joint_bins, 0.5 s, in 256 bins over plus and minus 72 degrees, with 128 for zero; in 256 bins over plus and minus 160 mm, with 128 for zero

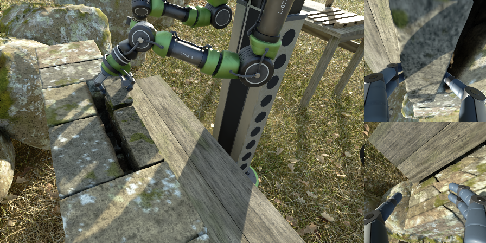R joints 6 -25 132 -43 -104 -72, 325 -334 927, 28 -13 -95, 49 87 2, 93, tips 0 -56 145, 12 55 147, -12 54 147. L joints -31 -2 109 -9 -59 -141, 486 -43 924, 9 -35 -93, 100 1 9, 63, tips 0 37 145, 12 -43 147, -12 -43 147. Torso joints 693. Base. Camera 620 675 1389, -38 -65 -65, -88 46 5

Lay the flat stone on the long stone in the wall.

128 128 128 128 128 128 188 128 128 128 128 128 128 128 128 128 129 128 126 128 130 128 98 128 128 128 128 128 128 128 128 128 128 128 128 128
